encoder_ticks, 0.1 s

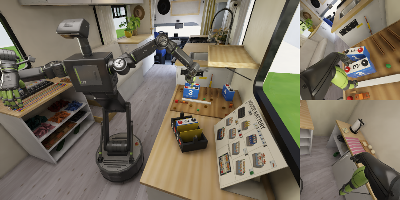R joints 87 62 -46 129 -91 96 -139, 381 -213 382, 0 -1 -100, 92 39 0, 96, tips 15 -12 123, 21 106 124, 4 106 125, -13 107 122, -28 104 102. L joints 44 125 -113 73 -76 61 -58, -153 738 153, 0 0 -100, 100 -6 0, 56, tips 15 -11 124, 23 -83 125, 6 -82 125, -10 -40 66, -21 -39 59. Torso joints 455. Base. Camera 910 485 726, -82 -9 -56, -6 100 -7
3033,2758,1522,3515,1010,3136,467,96,15,-12,123,21,106,124,4,106,125,-13,107,122,-28,104,102,2547,3468,767,2881,1185,2747,1383,56,15,-11,124,23,-83,125,6,-82,125,-10,-40,66,-21,-39,59,455,0,0,2048

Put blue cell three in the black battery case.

3032,2758,1521,3515,1010,3136,468,96,15,-12,123,21,106,124,4,106,125,-13,107,122,-28,104,102,2560,3496,733,2905,1142,2667,1317,57,15,-11,124,23,-82,125,6,-82,125,-10,-40,66,-21,-39,59,455,0,0,2048
